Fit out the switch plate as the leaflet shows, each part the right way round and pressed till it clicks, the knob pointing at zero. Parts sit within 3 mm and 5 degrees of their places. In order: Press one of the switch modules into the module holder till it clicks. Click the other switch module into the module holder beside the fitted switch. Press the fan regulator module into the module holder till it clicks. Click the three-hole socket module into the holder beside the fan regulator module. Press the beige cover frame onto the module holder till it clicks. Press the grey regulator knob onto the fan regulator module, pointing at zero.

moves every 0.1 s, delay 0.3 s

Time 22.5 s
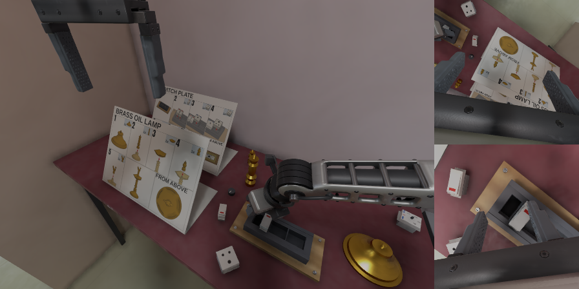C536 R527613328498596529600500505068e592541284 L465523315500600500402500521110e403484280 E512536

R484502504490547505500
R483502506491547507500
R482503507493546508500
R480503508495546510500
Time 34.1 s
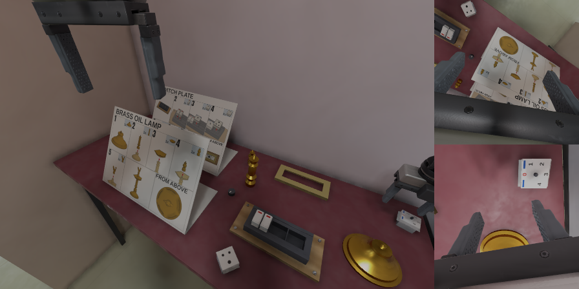C536 R639614329506599508580500440068e618546257 L465524315500600500402500521110e403484280 E512536

hold
L500500500
hold
R500501500
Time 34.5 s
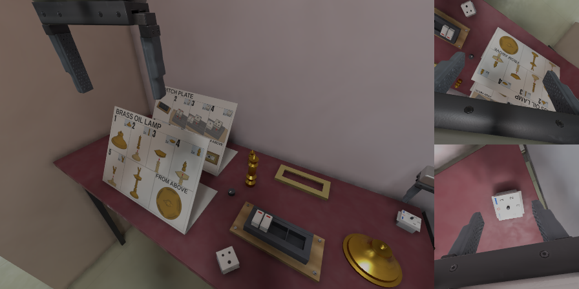C536 R650616330509599510571500430068e615547260 L465524315500600500402500521110e403484280 E512536

R497507498500501500500
R495515496
R495523496500501500500
R496527497500502500500
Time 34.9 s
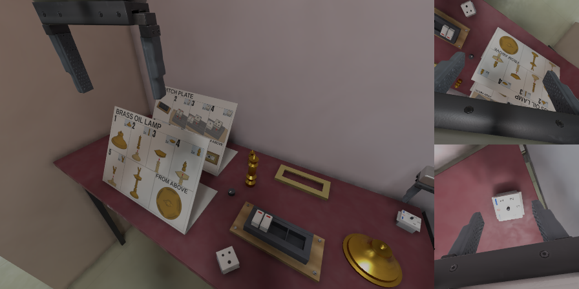C536 R650617330509599510571500430068e615547260 L465524315500600500402500521110e403484280 E512536

R498523499
R499517499
R500509499
R500503500
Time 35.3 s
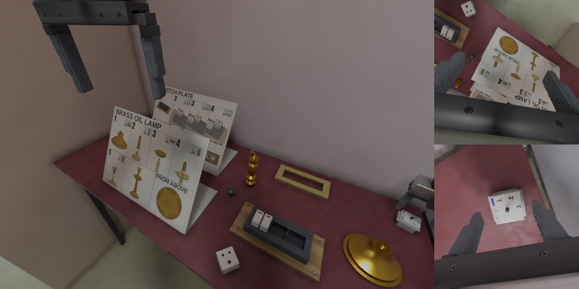C536 R648626328510599510570500428068e614552260 L465524315500600500402500521110e403484280 E512536

hold
hold
R500500500500500500460
R500500500500500500460
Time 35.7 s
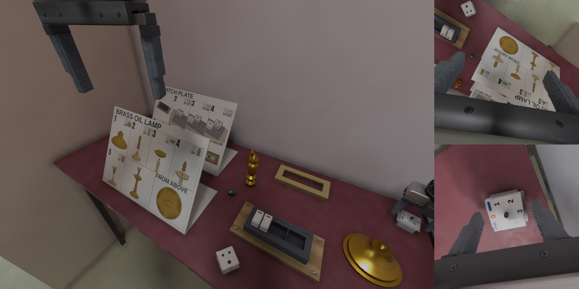C536 R648629328510599510570500428068e613553261 L465524315500600500402500521110e403484280 E512536

R500500500500500500460
R500500500500500499490
R500500500500500499490
R500500500500500500490
hold
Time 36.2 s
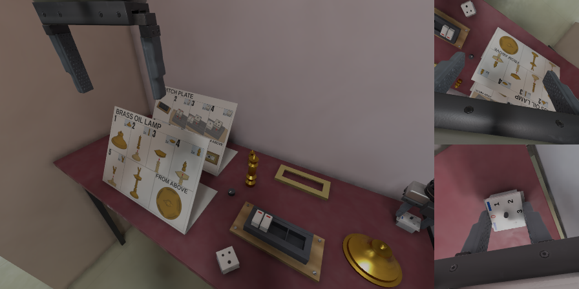C536 R648629328510599510570500428044e613553261 L465524315500600500402500521110e403484280 E512536

hold
hold
hold
R491490501500502500500
